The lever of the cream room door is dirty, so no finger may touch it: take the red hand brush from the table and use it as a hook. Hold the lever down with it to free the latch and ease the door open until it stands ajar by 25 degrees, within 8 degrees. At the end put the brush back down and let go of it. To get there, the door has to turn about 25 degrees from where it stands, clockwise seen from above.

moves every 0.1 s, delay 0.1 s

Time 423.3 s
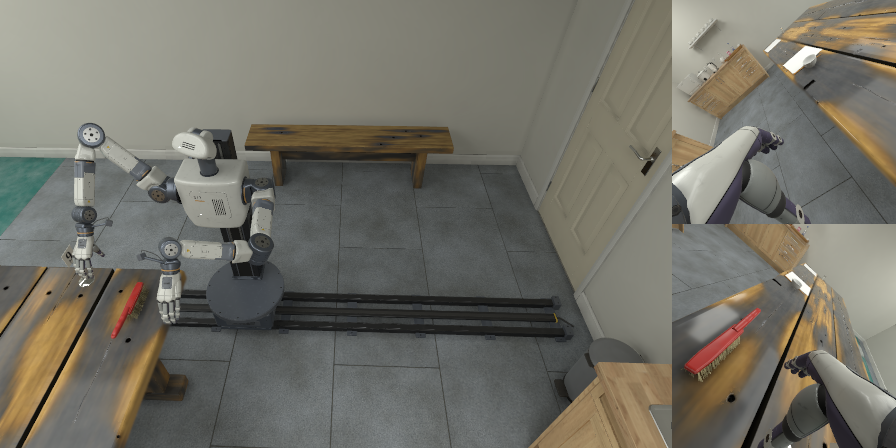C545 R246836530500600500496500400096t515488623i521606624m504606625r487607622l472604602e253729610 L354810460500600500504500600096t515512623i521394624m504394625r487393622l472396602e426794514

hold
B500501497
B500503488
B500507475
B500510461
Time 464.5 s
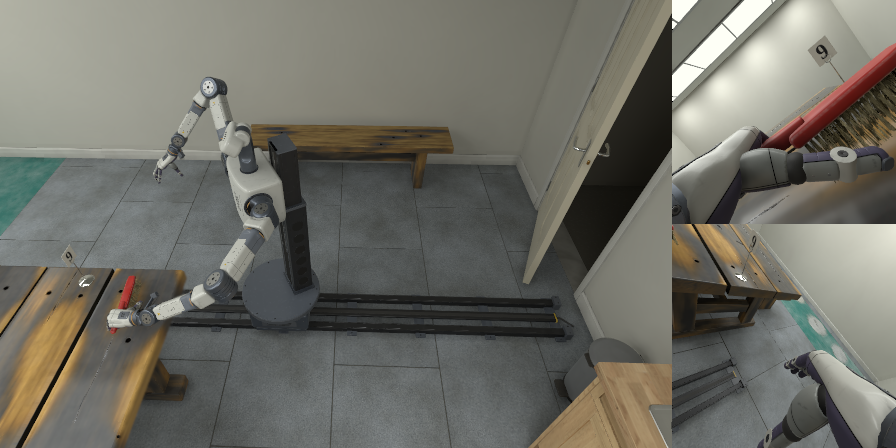C545 R282836677500600500411500455096t515488623i521606624m504606625r487607622l472604602e356729710 L273870478444583504583556496027t613507564i518465572m504464568r493467564l480469562e393807482

L501516500501503499500
L500509501
hold
hold
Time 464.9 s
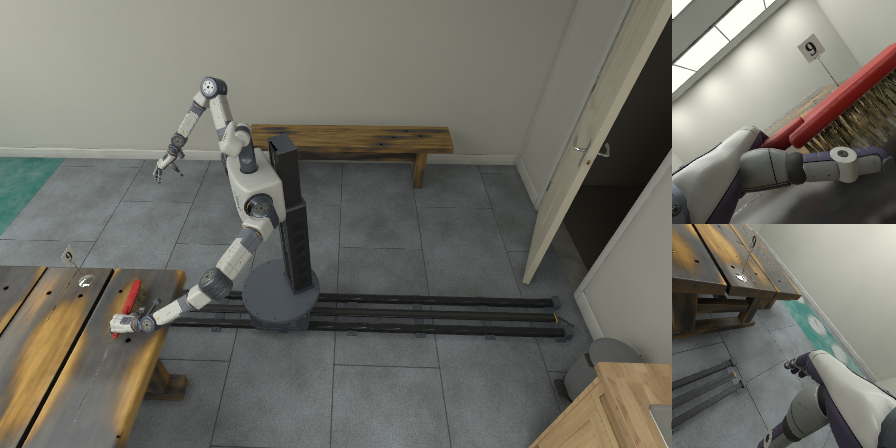C545 R282836677500600500411500455096t515488623i521606624m504606625r487607622l472604602e356729710 L273876478445583506583556492027t613507564i518465572m504464568r493467564l480469562e388809484

hold
L501499500
hold
L501499500
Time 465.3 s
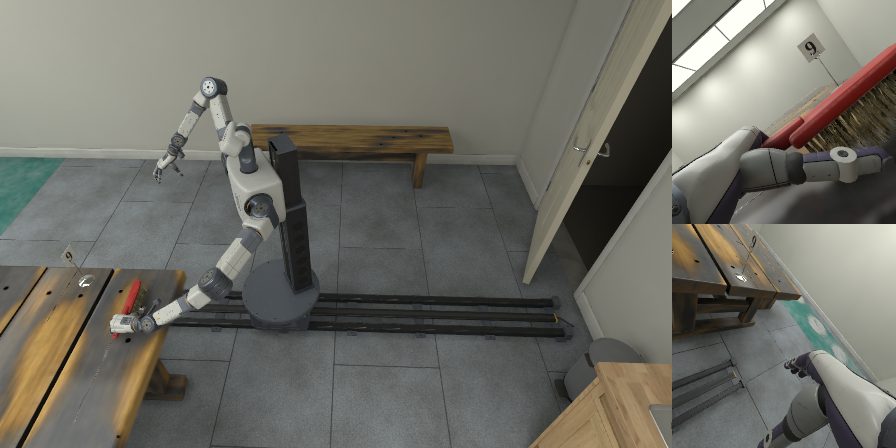C545 R282836677500600500411500455096t515488623i521606624m504606625r487607622l472604602e356729710 L273877478445583506583556492027t613507564i518465572m504464568r493467564l480469562e388809484

hold
L501499500
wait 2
L501501501
L501503501500501499500
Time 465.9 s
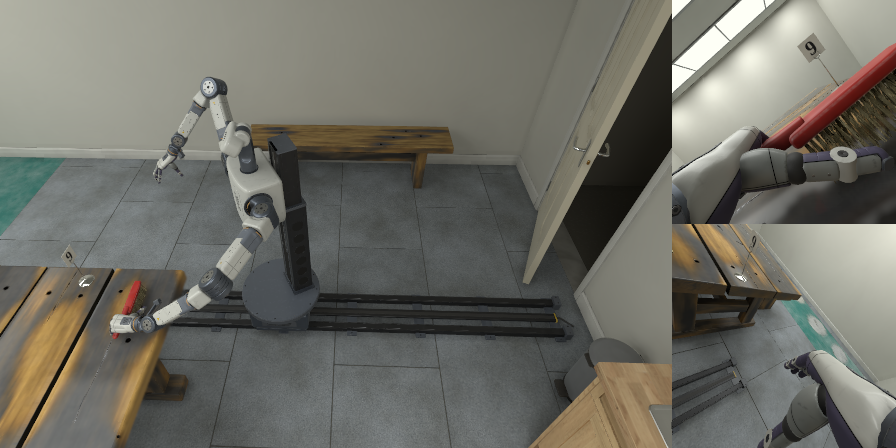C545 R282836677500600500411500455096t515488623i521606624m504606625r487607622l472604602e356729710 L274877478445583506583556492027t613507564i518465572m504464568r493467564l480469562e389809484

hold
hold
L500500500
hold
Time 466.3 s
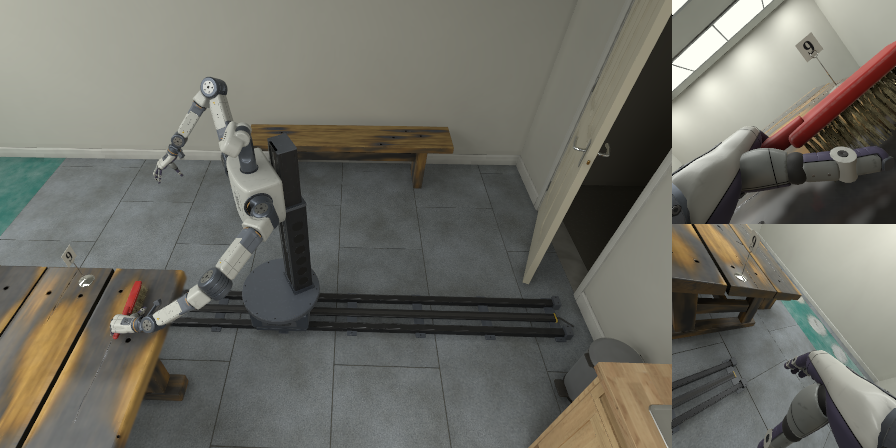C545 R282836677500600500411500455096t515488623i521606624m504606625r487607622l472604602e356729710 L274877478445584507583555491027t613507564i518465572m504464568r493467564l480469562e388809484

hold
Li502501505m502499508r499499508l500499507
hold
Lm502499508r499499508l501498507
Li500501504m500500506r500499507l500497507
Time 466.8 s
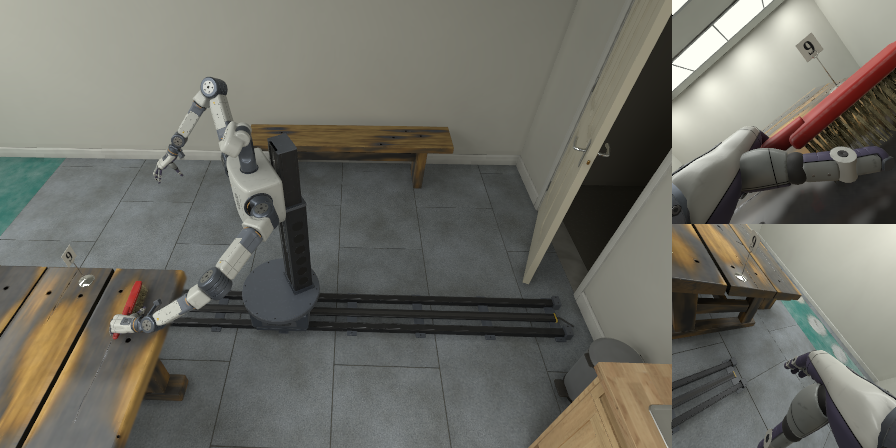C545 R282836677500600500411500455096t515488623i521606624m504606625r487607622l472604602e356729710 L274877478445583507583555491027t613507564i520466576m505463574r492466570l480468567e388809484

Lm500500505r500500505l500497507
Li500501503m500501504r500501503l499498506
L500501500500500501500i500501503m500501504r500502502l500501503
Li500501503m500501504r500502502l501503501
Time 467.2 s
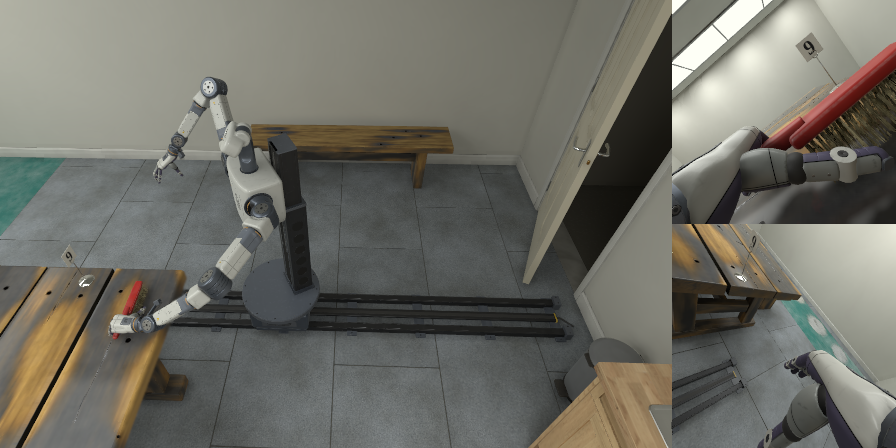C545 R282836677500600500411500455096t515488623i521606624m504606625r487607622l472604602e356729710 L274877478446584507583555491027t613507564i520467580m506463581r492466577l480465575e388808484

Li500501503m500501504r500502503l501503500
Li500501504m500501504r500501503l501504499
Lm500501504r500501503l501504499
Li500501504m500501504r500501504l501504499
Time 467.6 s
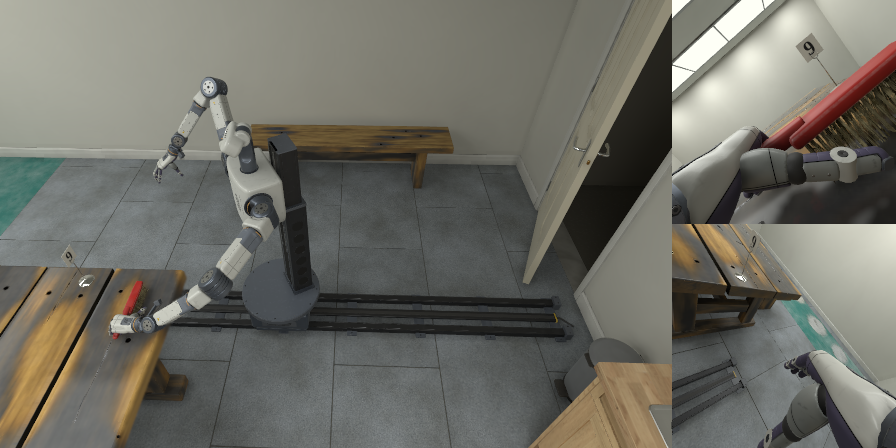C545 R282836677500600500411500455096t515488623i521606624m504606625r487607622l472604602e356729710 L274877478445583507583555491025t613507564i520468584m506465586r492468580l481468576e388809484

Li500500504m500501504l501502501
L500499500m500501504r500501504l501499504
L500495500i500500504m500500504r500501504l500496507
L500492500l499495508
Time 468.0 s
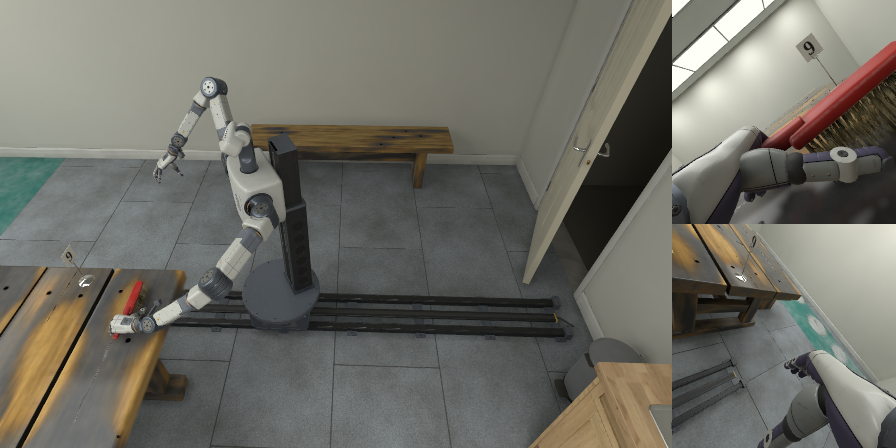C545 R282836677500600500411500455096t515488623i521606624m504606625r487607622l472604602e356729710 L274877478445583507583555491024t613507564i520469589m506466591r492470584l482472577e388809484

L500492500i500500503r500500502l498495507
L500494500i499500503l499498503
Li499500503r499499501l500500499
Li500500502r499499501
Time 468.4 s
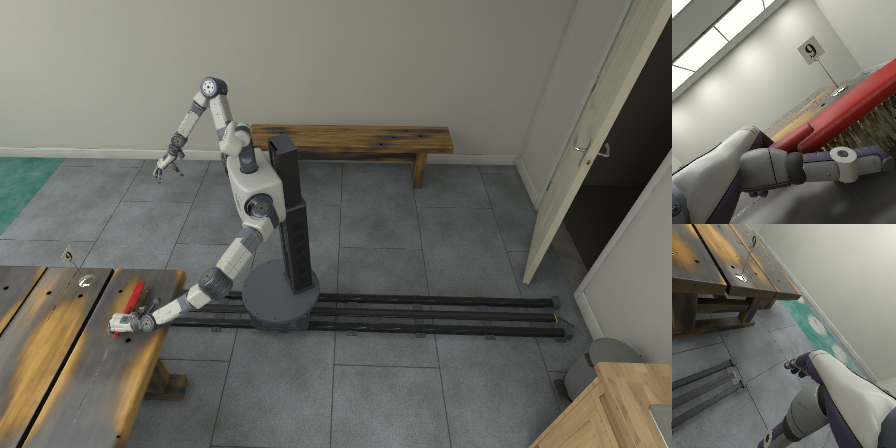C545 R282836677500600500411500455096t515488623i521606624m504606625r487607622l472604602e356729710 L274875478445583507583555491024t613507564i520469593m506466594r492470588l480466585e389807483

Lr499499501
hold
hold
Lt500496502
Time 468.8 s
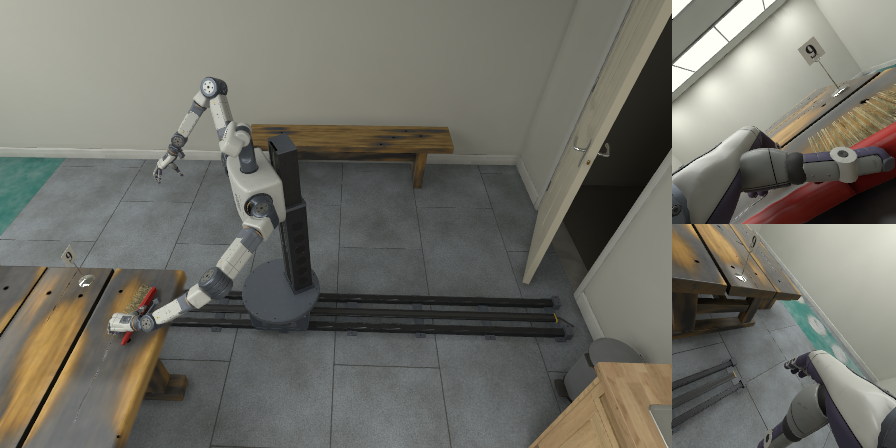C545 R282836677500600500411500455096t515488623i521606624m504606625r487607622l472604602e356729710 L274874478445583507583556491025t613507564i520469595m506466594r491469589l480467583e389807483

L499500500t501493503
Lt500490505
Lt500491505
Lt499496502
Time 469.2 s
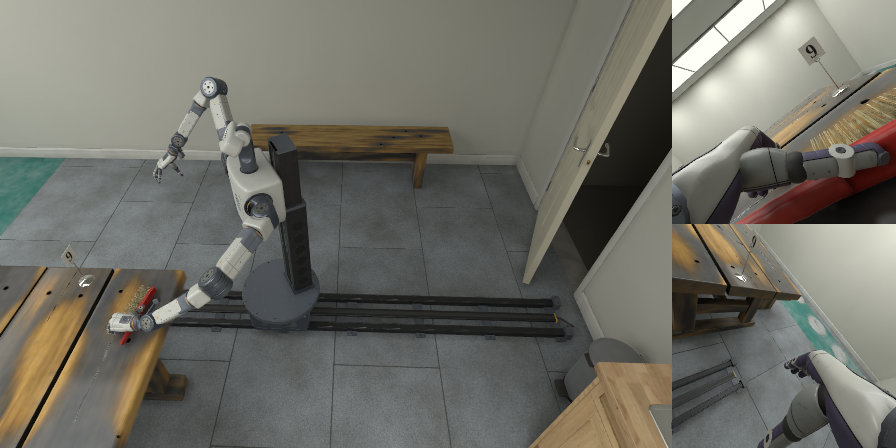C545 R282836677500600500411500455096t515488623i521606624m504606625r487607622l472604602e356729710 L274874478445583507583556491019t614502566i520469595m506466594r491469589l480467583e389807483

L499500500t501502495
Lt500507492
Lt501508492
Lt499504500
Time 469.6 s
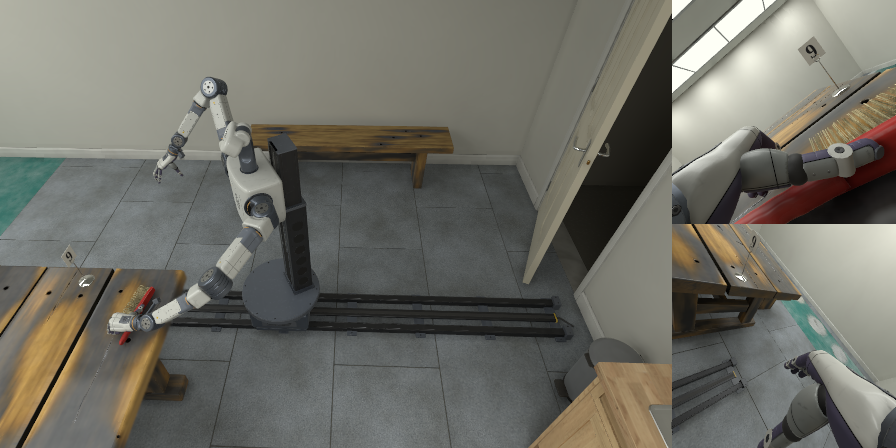C545 R282836677500600500411500455096t515488623i521606624m504606625r487607622l472604602e356729710 L273874478445583507583556491018t614501564i520469595m506466594r491469589l480467583e389807483

Lt499500504i500499504m500496507r499496507l498495506
Li501493509m500494509r499494508l498494507
Lm499493508r498494508l498494507
Lt500500501i500492508m499492508r499493508l498493506
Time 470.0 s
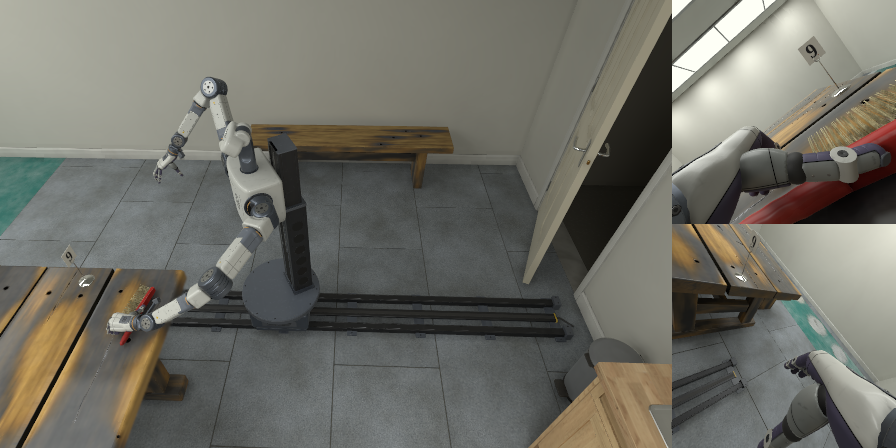C545 R282836677500600500411500455096t515488623i521606624m504606625r487607622l472604602e356729710 L273874478445583507583556491024t613504564i520467599m506463599r491466595l479463588e389807483

Li500491508m499492508r499492508l498493506
Lt500501500i500491507m500491507r500492507l498493506
Lt500502499i501491507m499491507r499491507l499492505
Li500490506m500490507r500491507l499492505
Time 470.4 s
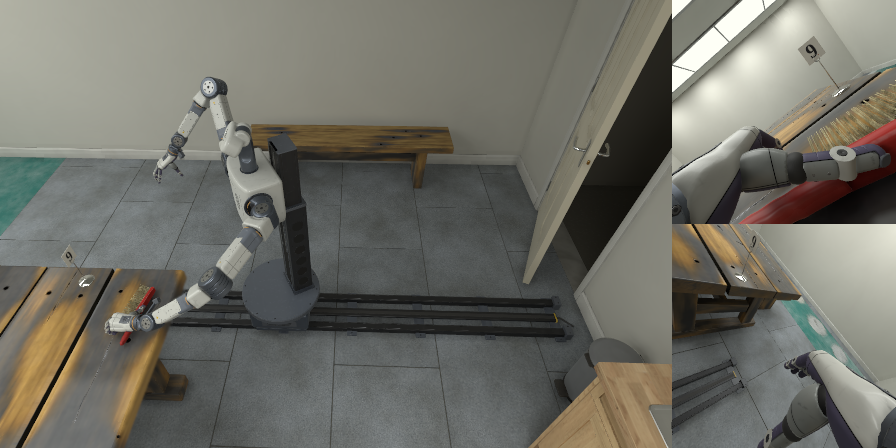C545 R282836677500600500411500455096t515488623i521606624m504606625r487607622l472604602e356729710 L273874478445583507583556491035t613505565i521456610m505453609r489456604l476455596e389807483

Li500490505m500490506r499490506l500491504
Li500489505m500489506r499490506l501490504
Li500492504m500490505r499489505l501490503
Li500495503m500493504r499490504l501492503
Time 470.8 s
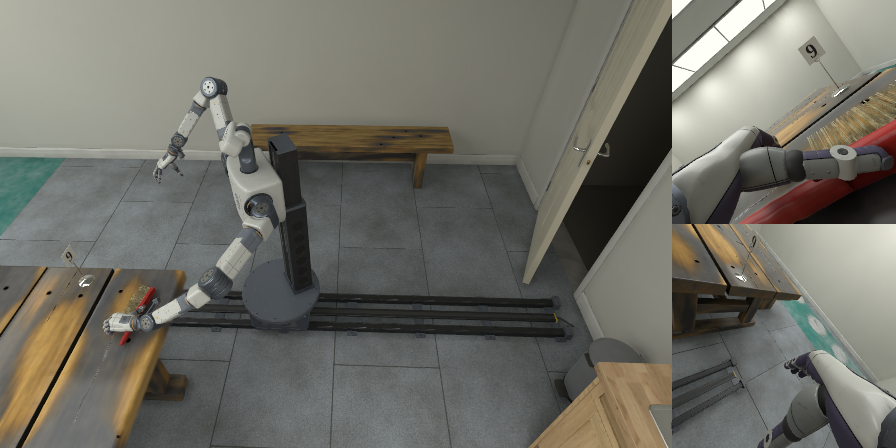C545 R282836677500600500411500455096t515488623i521606624m504606625r487607622l472604602e356729710 L273874478445583507583556491049t613506564i521443617m505440617r488445612l474444602e389807483

Li500497502m500495503r500492504l501494502
Li500497502m500497503r500495503l501496502
L500496500i500497502m500497503r500496503l501496502
L500489500i500497502m499497503r500496502l501497502
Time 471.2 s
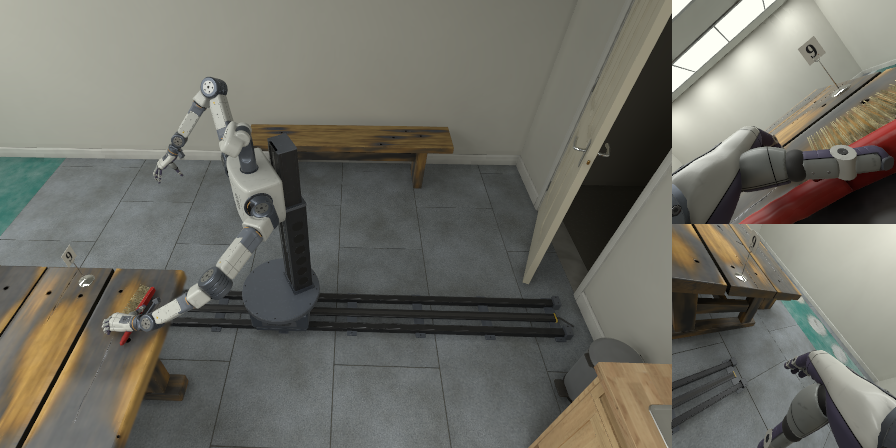C545 R282836677500600500411500455096t515488623i521606624m504606625r487607622l472604602e356729710 L273874478445583507583556491057t613506564i521437620m505432622r488434618l473435605e389807483

L500478500i500497502r500496502l500496502
L500469500i500497502r500497502l500496501
L500459500i500497502l498496501
L500451500i500497502l498497501
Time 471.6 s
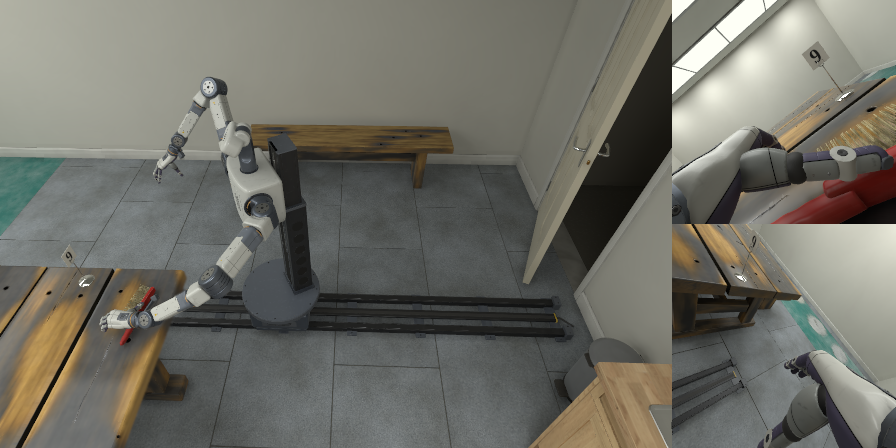C545 R282836677500600500411500455096t515488623i521606624m504606625r487607622l472604602e356729710 L273867478445583507583556491060t613506564i521433623m504429625r488429621l473430608e390802482

L506447499i500497502
L517448498l499499501
L530456496
L540463495i500499500
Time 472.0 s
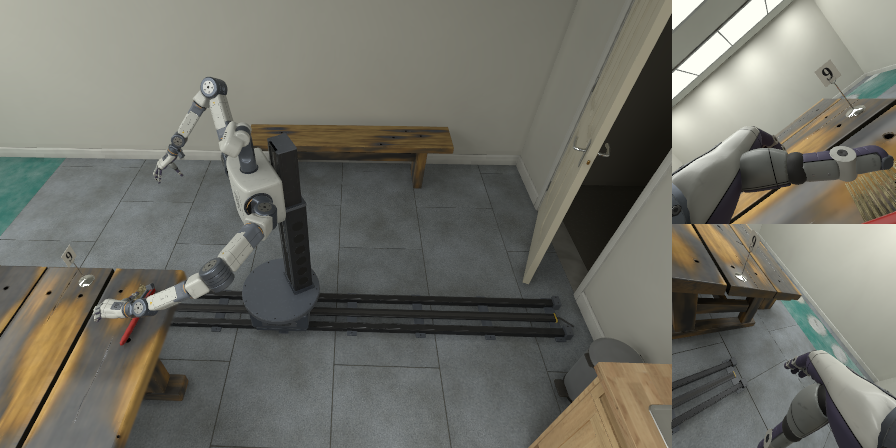C545 R282836677500600500411500455096t515488623i521606624m504606625r487607622l472604602e356729710 L276848478445583507583556491062t613506564i521429625m504429625r488428621l471427609e396788479

L536474496
L520487498
hold
L499501501500500499500
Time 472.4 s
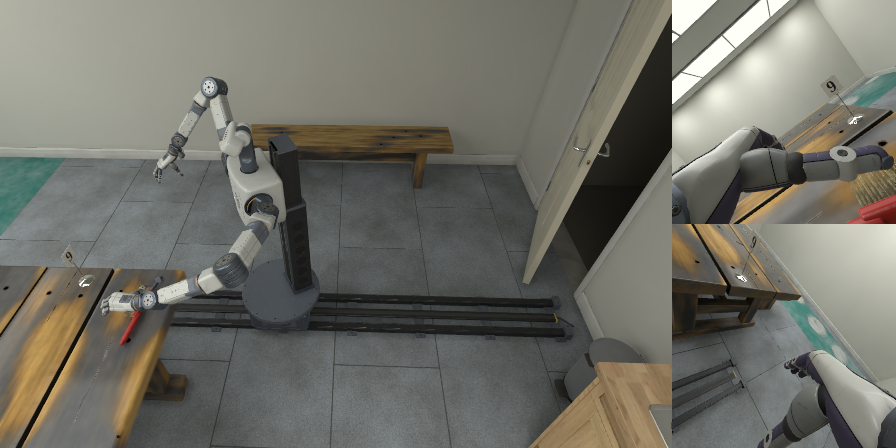C545 R283836677500600500411500455096t515488623i521606624m504606625r487607622l472604602e356729711 L289837476445583507582556491062t613506564i521429625m504429625r488428621l470427610e410779476

hold
hold
hold
hold
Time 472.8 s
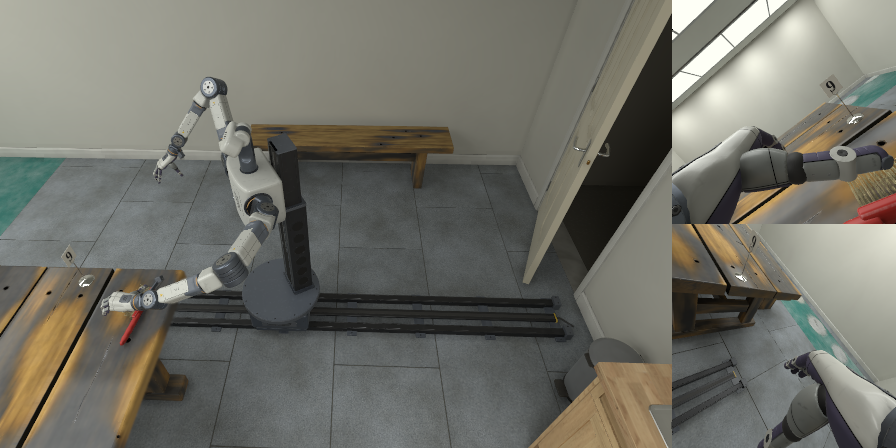C545 R282836677500600500411500455096t515488623i521606624m504606625r487607622l472604602e356729710 L289837477445583507583555491062t613506564i521429625m504429625r488428621l470427610e409779476

L520499502499504499500
L540497504499508497500e531483498
L555494506499510496500e543481498
L556494507499510496500e547490498
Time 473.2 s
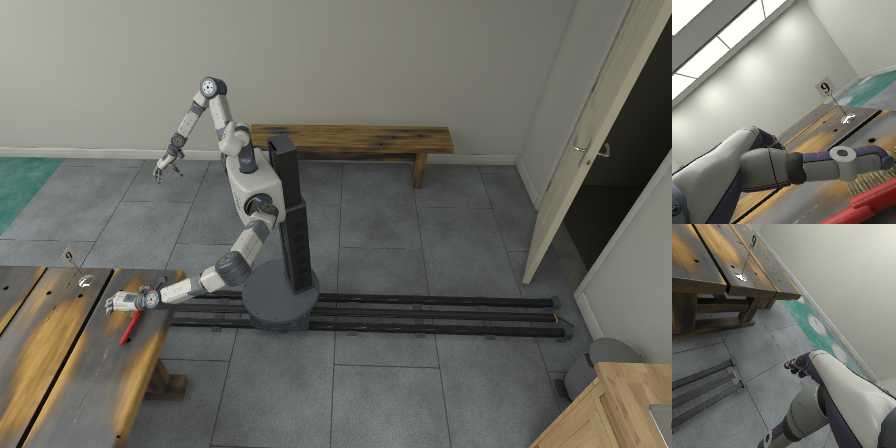C545 R282836677500600500411500455096t515488623i521606624m504606625r487607622l472604602e356729710 L295837477447584508583554487062t613506564i521429625m504429625r488428621l470427610e415776476

L554496507499510496500e551502498
L553497507499510495500e554511499
L554497507498510495500e555519501
L555495507498510495500e554528503
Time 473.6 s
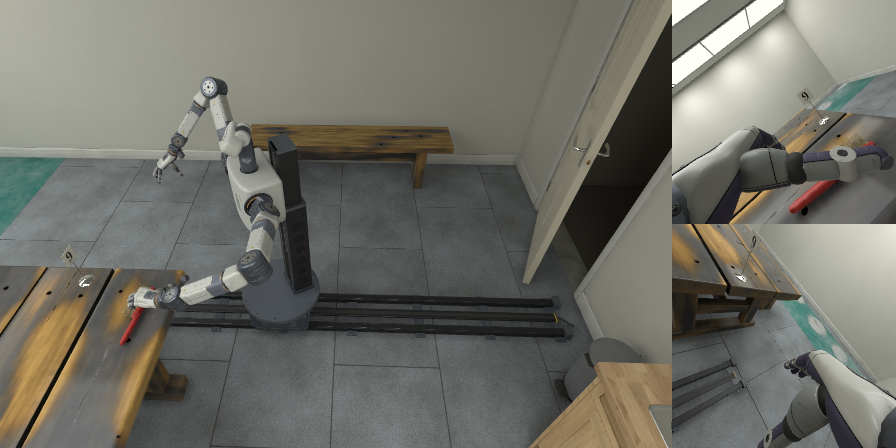C545 R282836677500600500411500455096t515488623i521606624m504606625r487607622l472604602e356729711 L316835481452587513583549475062t613506564i521429625m504429625r488428621l470427610e434775476

L555495507499510496500e554534507
L555495506499510495500e551541509
L555496507499511495500
L555496506498511495500e542543516
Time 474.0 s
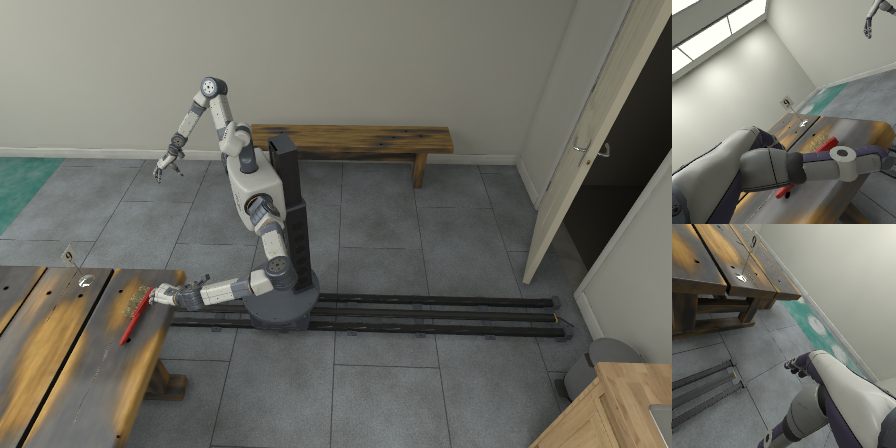C545 R283836677500600500411500455096t515488623i521606624m504606625r487607622l472604602e356730711 L337833484459590517582544463062t613506564i521429625m504429625r488428621l470427610e455788478

L555496507499510496500e537534518
L554496506499510496500e534522519
L538497504499507496500e521513513
Le510505506
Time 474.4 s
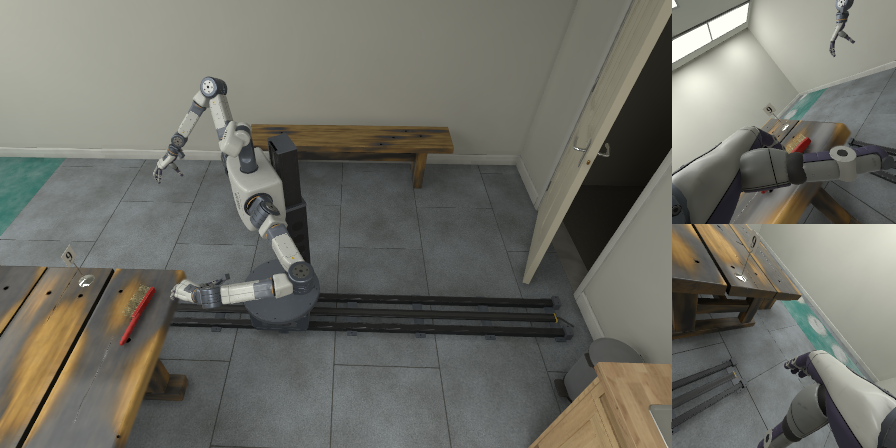C545 R283836677500600500411500455096t515488623i521606624m504606625r487607622l472604602e356729711 L358832487466592520578539452062t613506564i521429625m504429625r488428621l470427610e470802485

L503499500
hold
hold
B501500501
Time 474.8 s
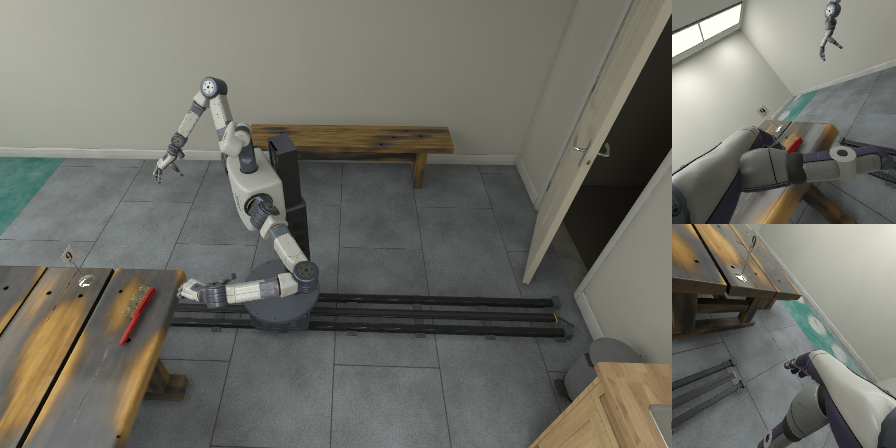C545 R282836677500600500411500455096t515488623i521606624m504606625r487607622l472604602e356729710 L363831487469593521577537449062t613506564i521429625m504429625r488428621l470427610e472803487

B506497503
B513492506
B521488510
B529484514
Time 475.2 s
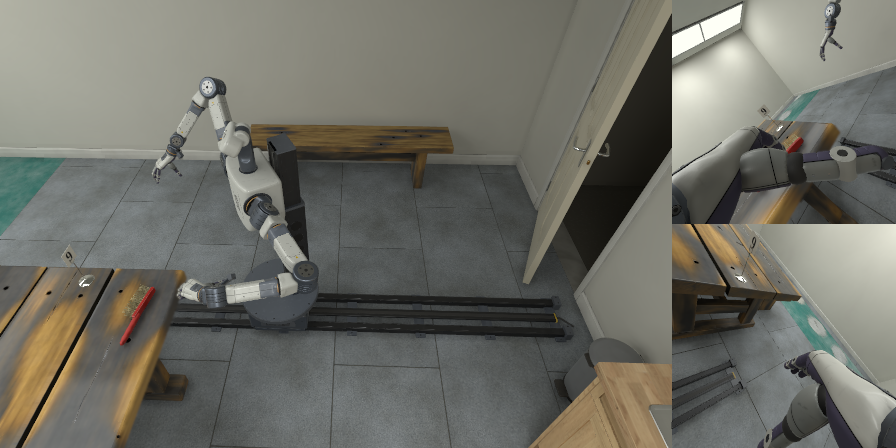C545 R280836676500600500411500454096t515488623i521606624m504606625r487607622l472604602e353729710 L362831487468593520578538450062t613506564i521429625m504429625r488428621l470427610e470803487

B536480518
B541476521
B547472524
B552468526
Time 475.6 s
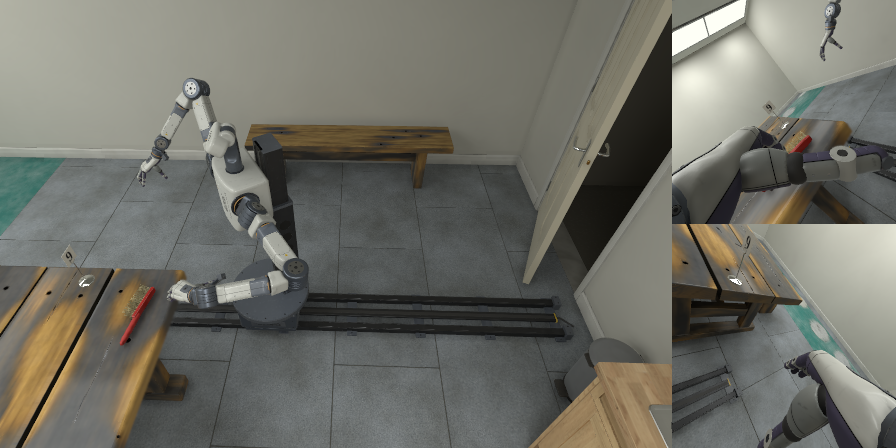C545 R261836670500600500414500450096t515488623i521606624m504606625r487607622l472604602e332729707 L352831485468593519580537453062t613506564i521429625m504429625r488428621l470427610e461803491

B555464528
B556461529
B558458531
B559457531
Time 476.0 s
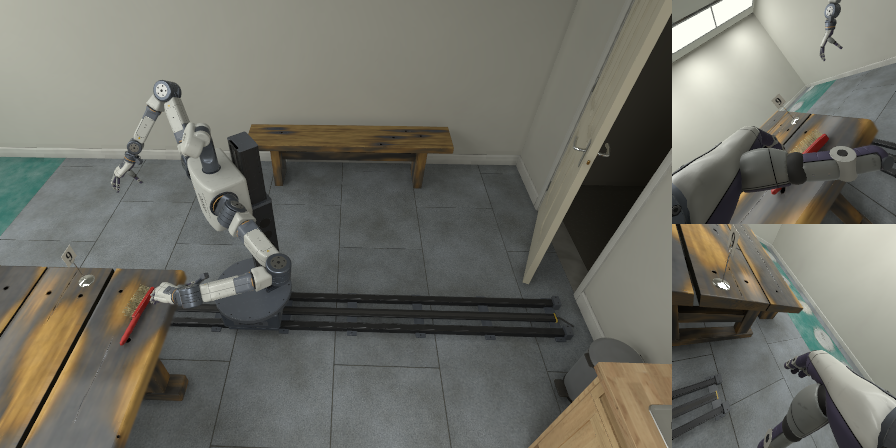C545 R230836660500600500418500443096t515488623i521606624m504606625r487607622l472604602e299729703 L336831483466593516584537460062t613506564i521429625m504429625r488428621l470427610e444803497

B558455531
B555454531
B554454531
B551455529
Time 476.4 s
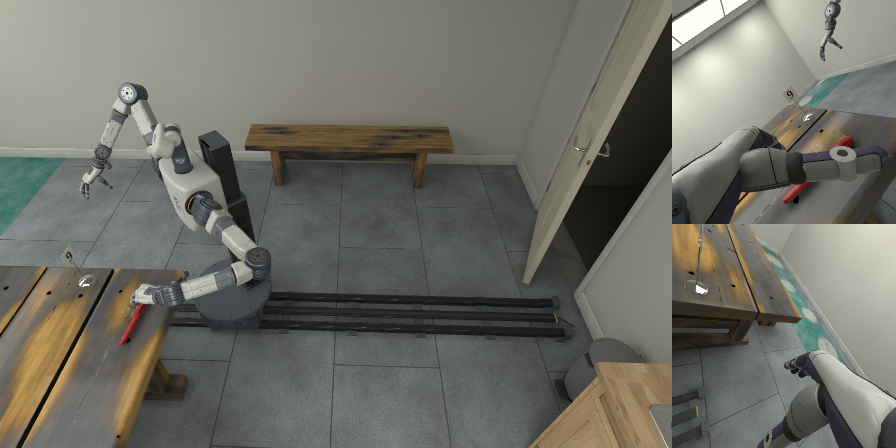C545 R196836648500600501423500436096t515488623i521606624m504606625r487607622l472604602e261729697 L318831481465593513587537468062t613506564i521429625m504429625r488428621l470427610e424803505

B547456527
B541459525
B537462523
B532467520
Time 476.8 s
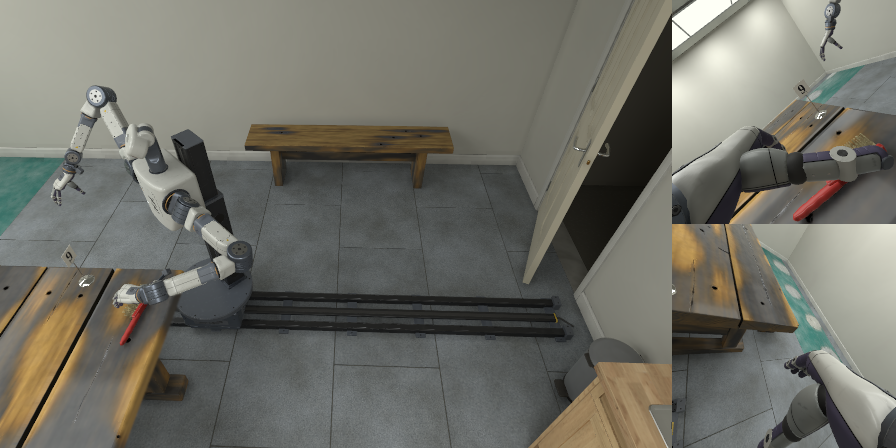C545 R167836637500600501429500430096t515488623i521606624m504606625r487607622l472604602e227729691 L301831481464593510589537475062t613506564i521429625m504429625r488428621l470427610e406803513

B526472517
B520477514
B514483510
B509490506
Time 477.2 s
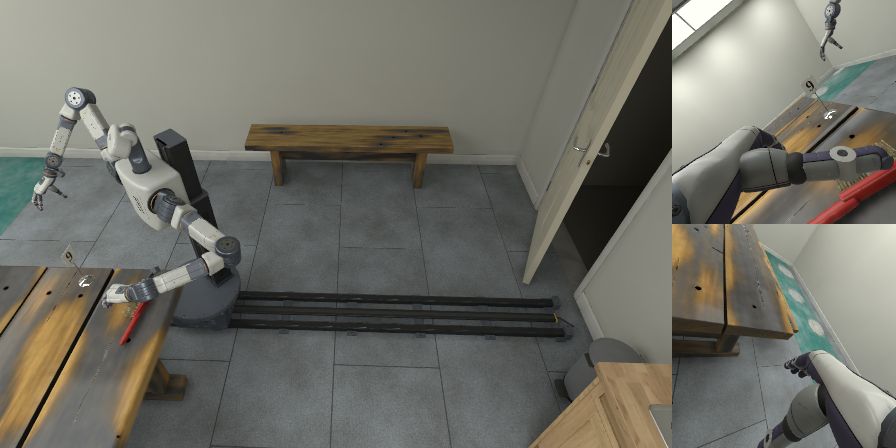C545 R149836630500600500433500426096t515488623i521606624m504606625r487607622l472604602e207729687 L292831481464593508591537480062t613506564i521429625m504429625r488428621l470427610e394803519

hold
hold
hold
hold
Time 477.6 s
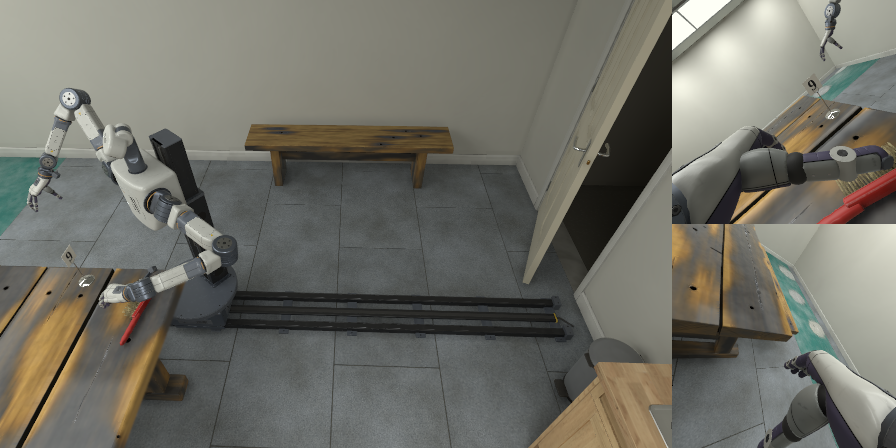C545 R146836628500600500433500426096t515488623i521606624m504606625r487607622l472604602e203729686 L290831481464593508591537480062t613506564i521429625m504429625r488428621l470427610e392803520

hold
hold
hold
hold
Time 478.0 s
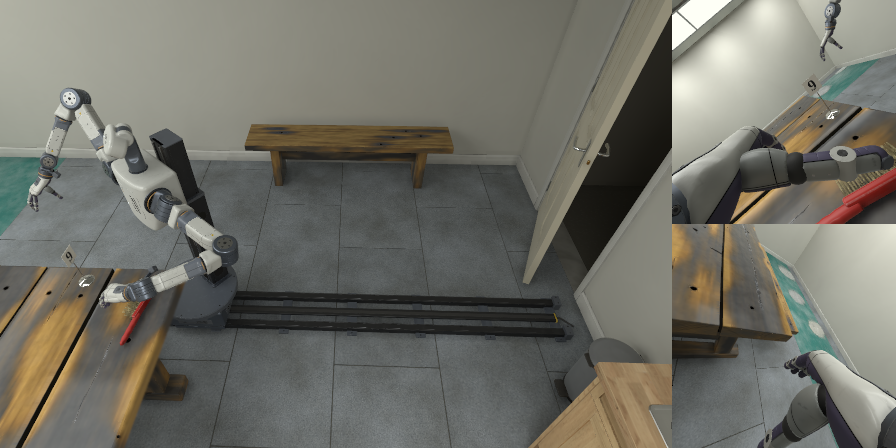C545 R146836628500600500433500426096t515488623i521606624m504606625r487607622l472604602e203729686 L290831481464593508591537480062t613506564i521429625m504429625r488428621l470427610e392803520

Lt489504518i500480500m500477500r500481501l501485500
Lt462509542i500469500m500467500r500471501l501474496
Lt431508552m501470499r500475501l501477495
Lt414501540m501484499r500485499l503488495
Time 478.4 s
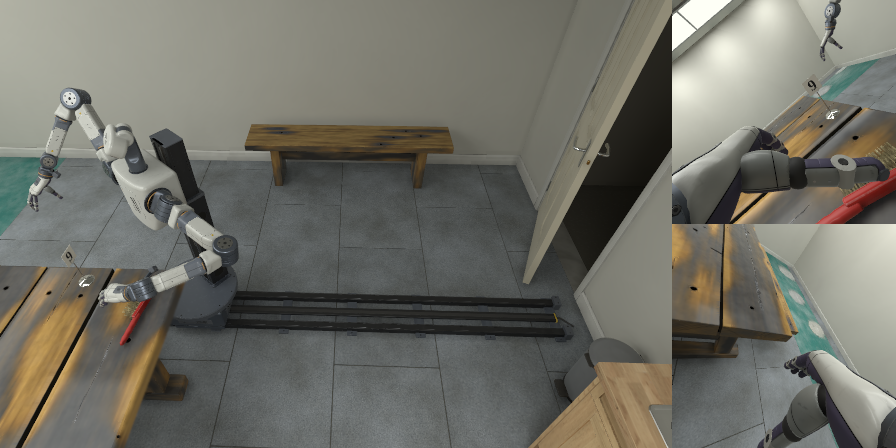C545 R146836628500600500433500426096t515488623i521606624m504606625r487607622l472604602e203729686 L290831481464593508591537480086t601511583i521411627m503410626r488412623l471412610e392803520

Li500494498r500490499l501492496
Lm500498500l500494497
Lr500496499
hold
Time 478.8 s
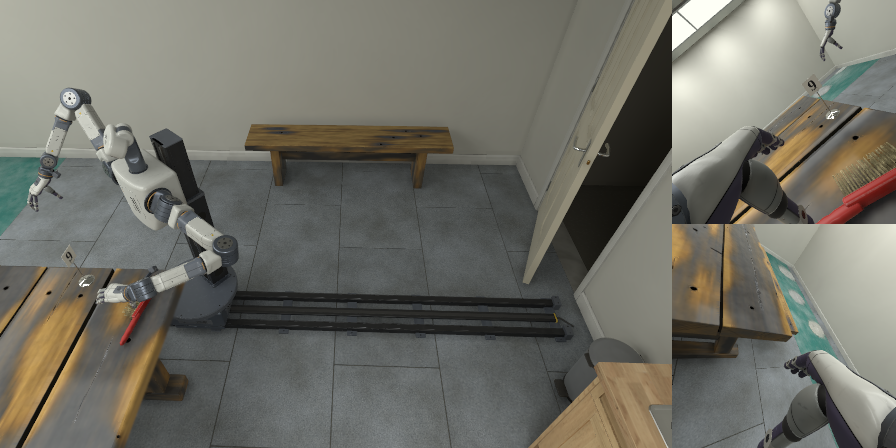C545 R146836628500600500433500426096t515488623i521606624m504606625r487607622l472604602e203729686 L290831481464593508591537480096t517513623i521396625m504394625r488394622l472397603e392803520

hold
L500512500t500493501i500506500m500507500r500507500l500505503
L499523499t500488501i500511500m500512500r500512500l501509505
L499531499t500486501i500512500m500512500r500512500l501509505
L499531499t500487500i500511500m500512500r500512500l501509504
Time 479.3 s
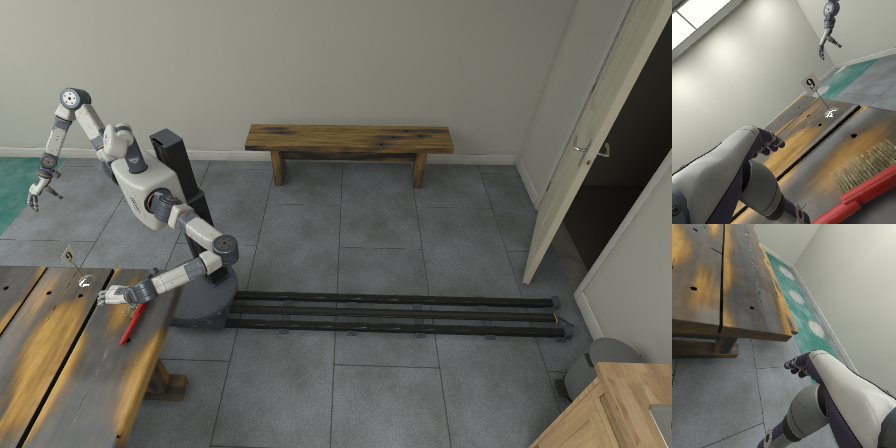C545 R146836628500600500433500426096t515488623i521606624m504606625r487607622l472604602e203729686 L290835481464593508591537480089t515506624i521403626m504400625r488400622l472401605e392803520

L499531499t500487500i500513500m500512500r500512500l500510503e499493497
L499531499t500487500i500512500m500512500r500512500l500512501e497491495
L499531499t500494500i500506500m500512500r500512500l500511500e496490493
L499530498t500492500i500502500m500501500r500506500l500505500e495492493
